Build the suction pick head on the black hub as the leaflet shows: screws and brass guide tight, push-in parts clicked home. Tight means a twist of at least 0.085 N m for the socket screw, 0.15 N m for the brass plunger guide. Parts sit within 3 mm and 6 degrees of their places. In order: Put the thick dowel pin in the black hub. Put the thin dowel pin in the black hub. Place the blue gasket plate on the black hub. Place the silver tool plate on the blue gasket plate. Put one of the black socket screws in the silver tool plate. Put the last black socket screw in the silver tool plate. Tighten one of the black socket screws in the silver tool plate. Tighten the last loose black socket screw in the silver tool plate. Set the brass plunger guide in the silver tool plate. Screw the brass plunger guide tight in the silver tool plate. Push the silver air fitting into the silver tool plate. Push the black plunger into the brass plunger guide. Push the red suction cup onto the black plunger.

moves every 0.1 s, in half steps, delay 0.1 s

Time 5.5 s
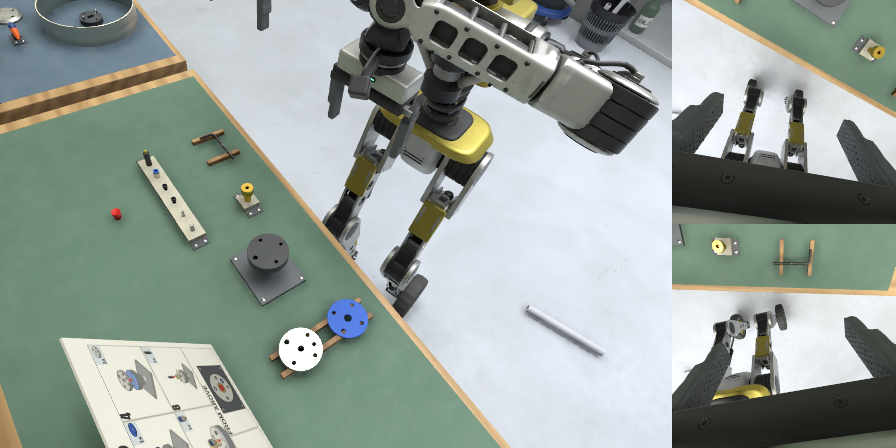C554 R472605434500600500421500562110e479561505 L528616377500600500421500561110e595575354

hold
B505500499
B516500495
B532500491
B545499487
B554499485
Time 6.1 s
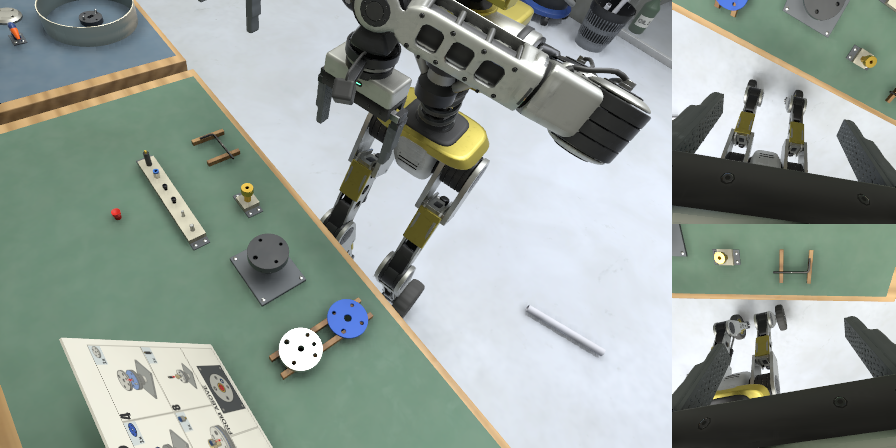C554 R464605427500600500423500564110e473561498 L519615369500600500422500563110e585575345

B556499484
B552500486
B543500488
B530500491
B514500496
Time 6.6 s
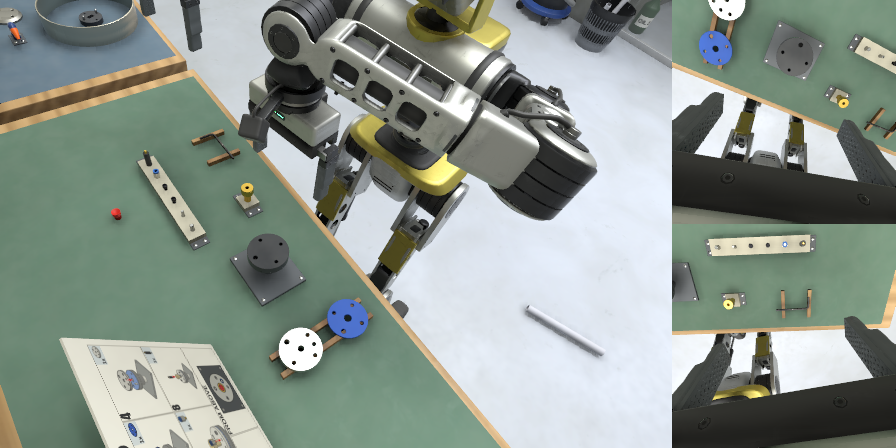C554 R446606413501600500426500567110e459561484 L498616352500600500426500567110e563575325

hold
hold
hold
hold
hold
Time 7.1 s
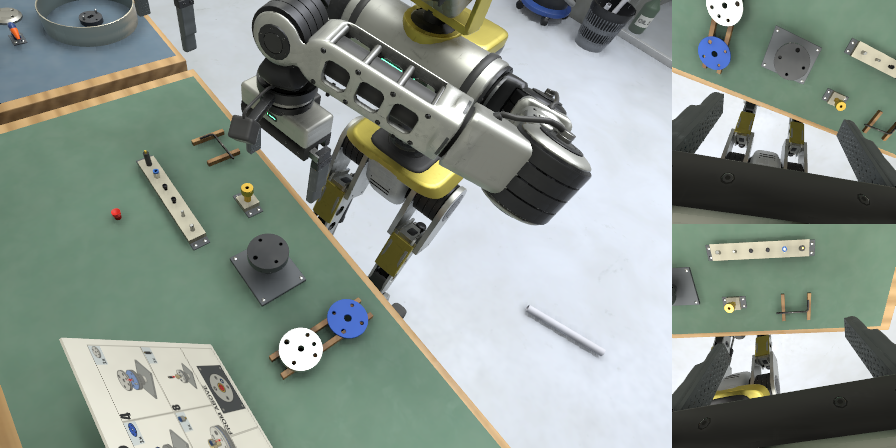C554 R446605413500600500426500567110e458561484 L498616353500600500426500567110e563575325

hold
hold
Re507492499
Re514482499
Re520478500
R502508506500500500460 L506508495
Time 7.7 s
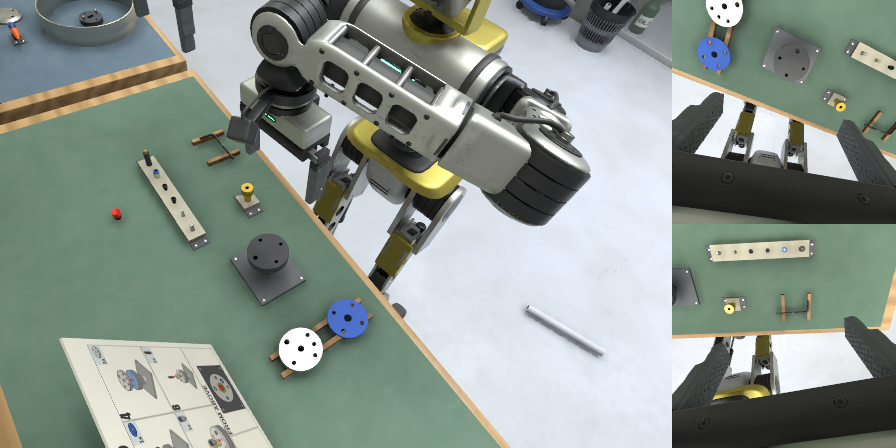C554 R446605413500600500426500567110e461558483 L498615352500600500426500567110e563575325

R502526519500502500460e503508520 L517520486500502500500
R503548536500502500460e497526538 L533538474
R502566552500504500460 L548554464500504500500
R505580562500504500464 L559564456500504500500
R506588566500504500500 L563570453500504500500
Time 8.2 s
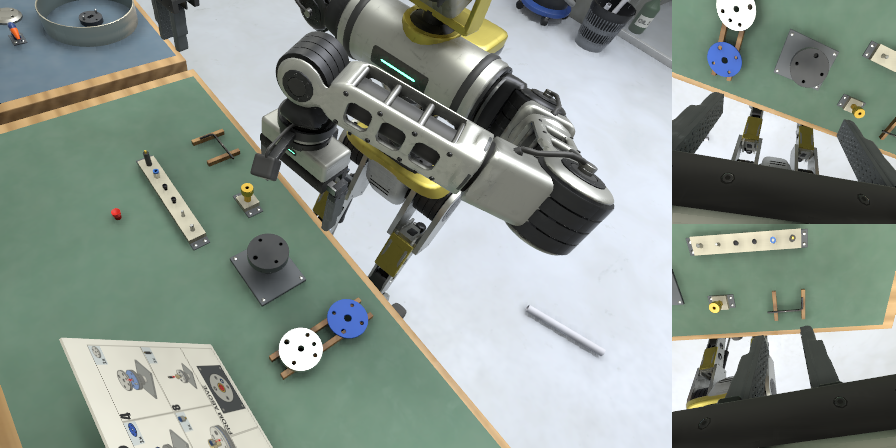C554 R447619424500600500428500569026e460568495 L508627345500600500427500569110e574582317

R504580560500504500500e490586561 L558566457500504500500
R504566548501504502500e496576549 L548554464500504500500
R504556540501504502500e498572537 L542546469
R504556538e508556532 L544548468499504498500
R505562532502504499500e518524529 L552558459
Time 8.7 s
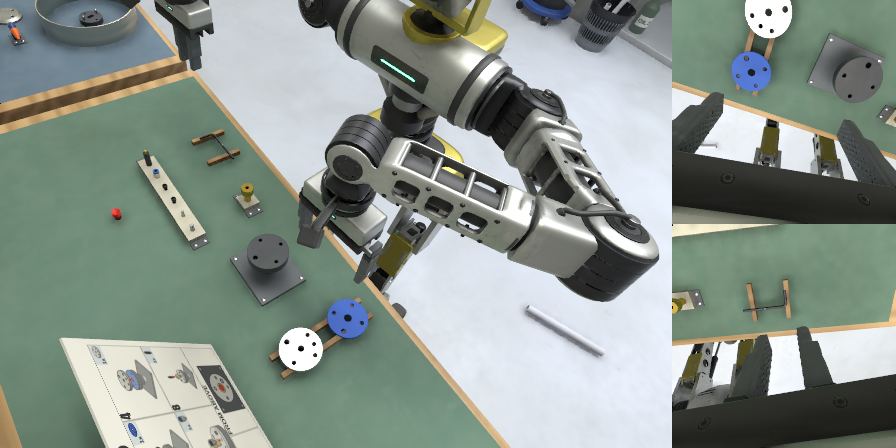C554 R448638437500600499430500571026e459589508 L521642335500600500430500571110e589592312

R507568525 L560566453500504500500
R507566509501504502500 L563568453502504499500
R507558492501506502500 L555562459500504500500
R506552469 L541548468
R505542455500504500500 L527530479500502500500
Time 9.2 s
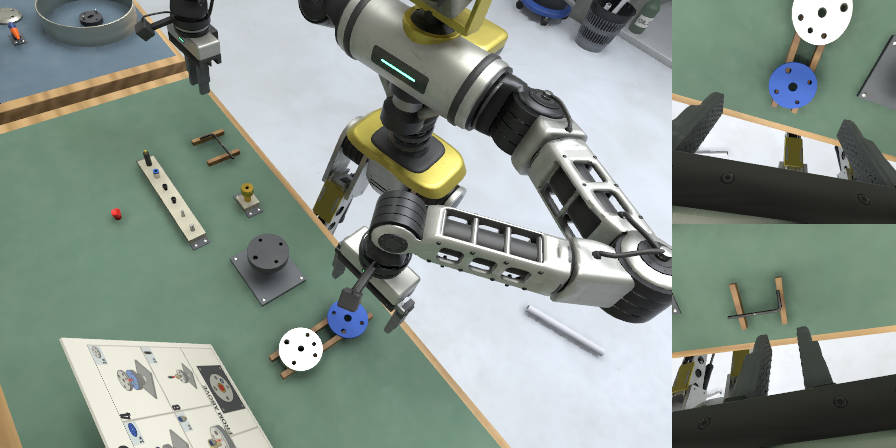C554 R450654437500600500433500574026e457595508 L536658324499600500432500573110e607601311

R504530451e452662449 L513514490
R503522449500504500500e465638439
R504516446e471592431
R506518429500502500500e470566414
R508518407500504500500e467552394
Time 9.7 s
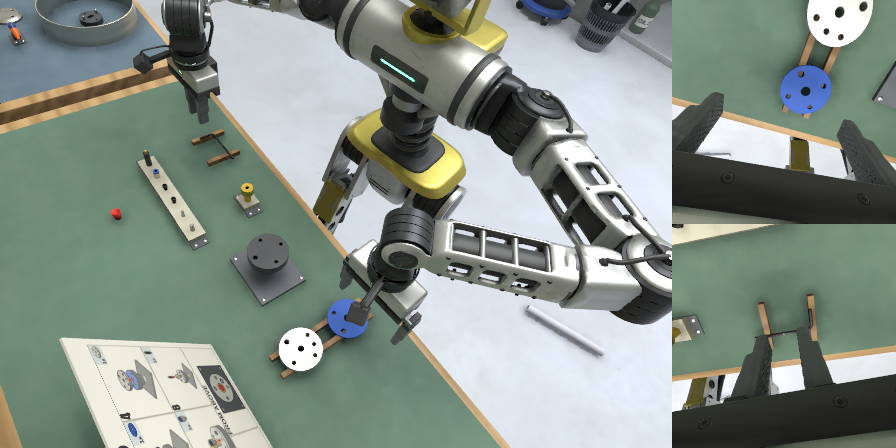C554 R451661422500600500435500576026e447626491 L537660322500600500433500574110e609602312

R509520391500504500500e468532382
R509520389e475512387
R509520389498504501500e481496395
R507520390497504500500e486484402
R509520391497504500500e491474405
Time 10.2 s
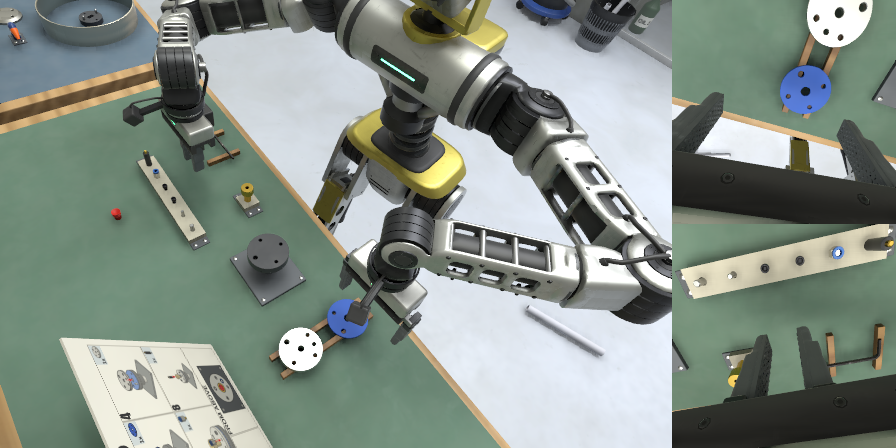C554 R453666392500600501438499578026e440629460 L537660322500600500433500574110e609602312

R508520394e501482405
R504522415497502500500
R503526442499502498500
R502528468499502498500
R502530483
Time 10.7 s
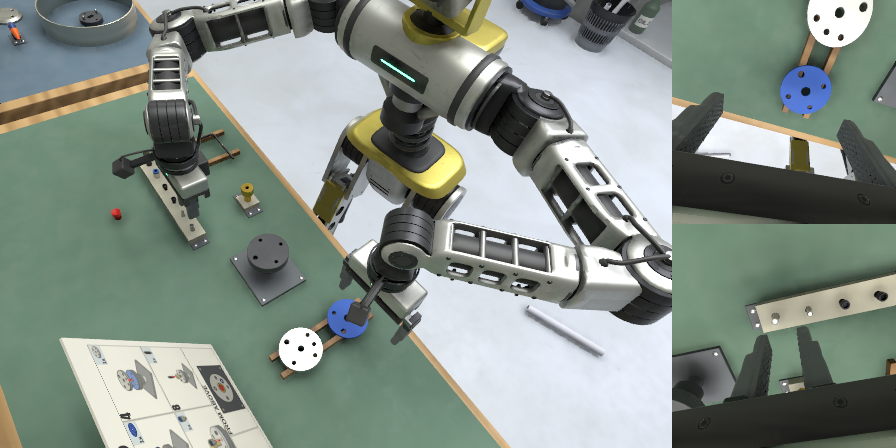C554 R455672372500600501439499580026e442628442 L537660322500600500433500574110e609602312

R501532492
R501534494
R500532497
R500532500
R498524501
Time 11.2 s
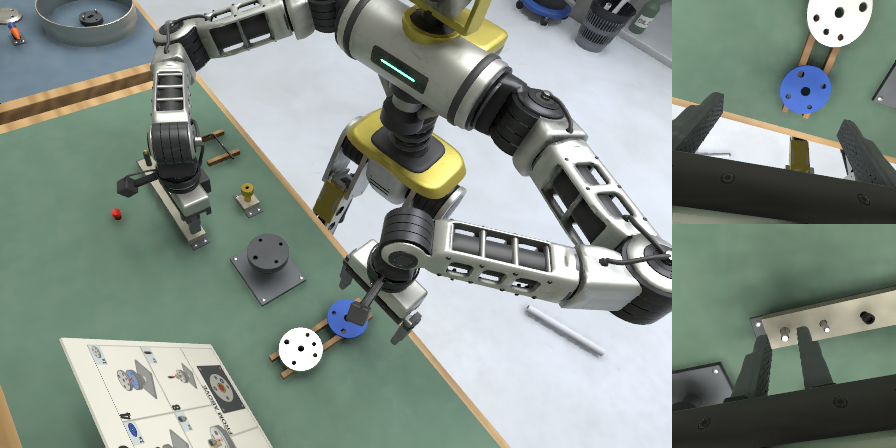C554 R455681371500600500439500580026e443632442 L537660322500600500433500574110e609602312

hold
hold
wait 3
R501502502
hold
hold
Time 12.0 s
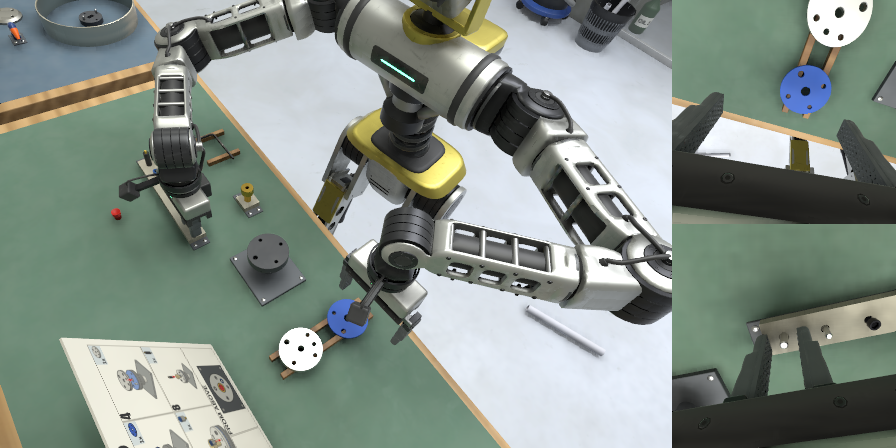C554 R455683371500600500439500580026e443632442 L537660322500600500433500574110e609602312

hold
R502500499500500500474
hold
hold
hold
R500490500
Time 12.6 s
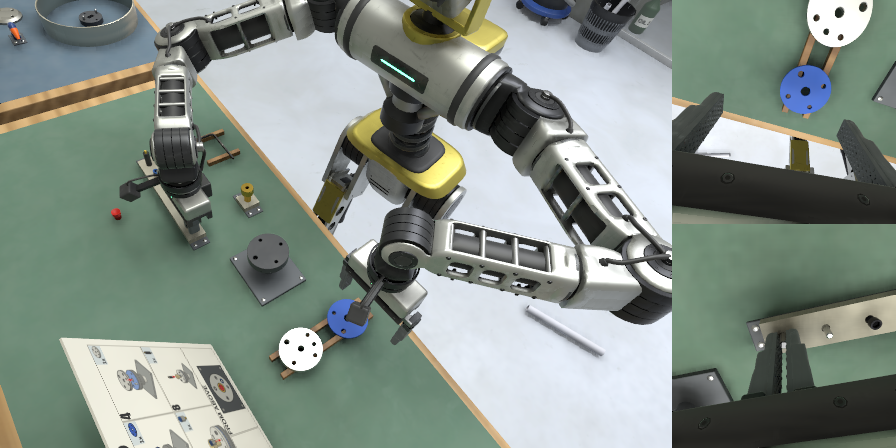C554 R455683371500600500439500580006e443632442 L537660322500600500433500574110e609602312

R500472500
R506458495
R517454486
R540454473
R563450458e513476442
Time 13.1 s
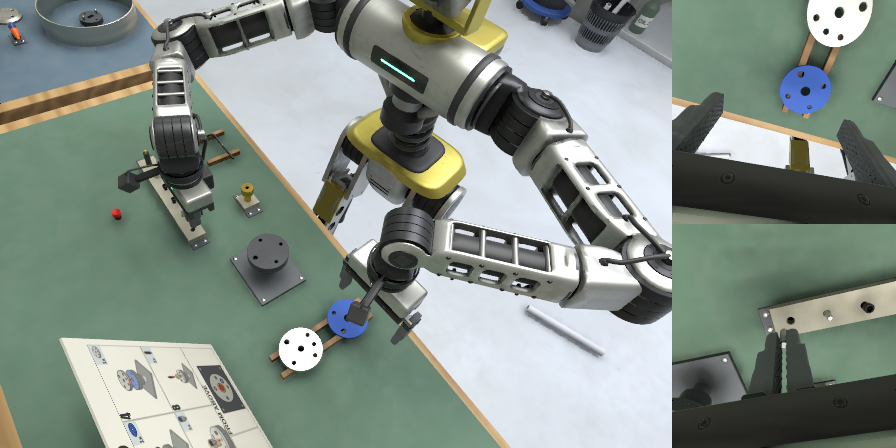C554 R459672368500600500439500580006e443629438 L537660322500600500433500574110e609602312

R579448448e515460432
R582448446e520444426
R582450446e529454427
R582456446e536458429
R569472456e534460440
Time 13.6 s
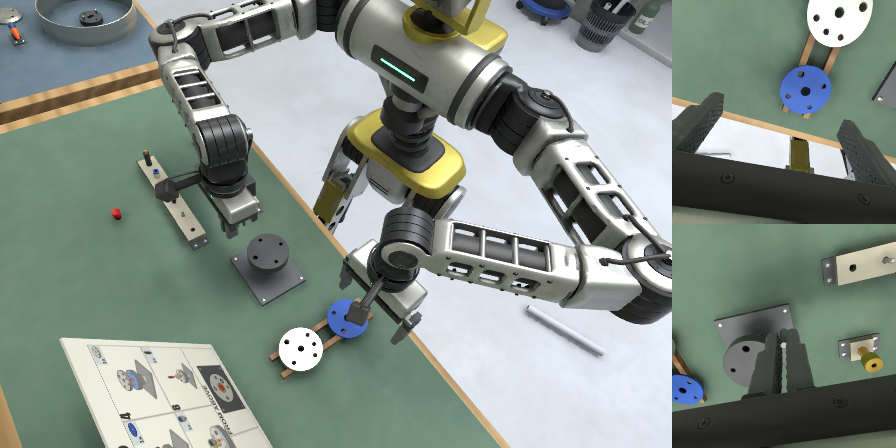C554 R481659354500600500439500580006e450617418 L537660322500600500433500574110e609602312

R546490468
R525510483
R511522491
R503522498
hold
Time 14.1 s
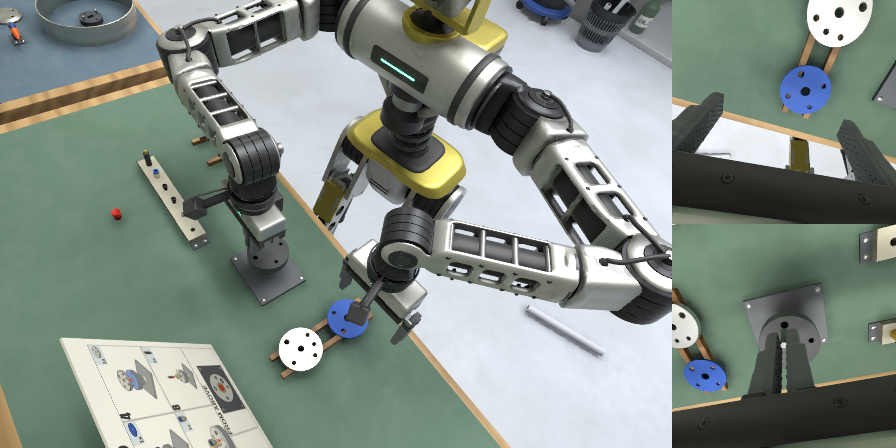C554 R488661349500600500440500580006e454615412 L537660322500600500433500574110e609602312

R500502500
hold
hold
R501510502
R502518503
R501520502
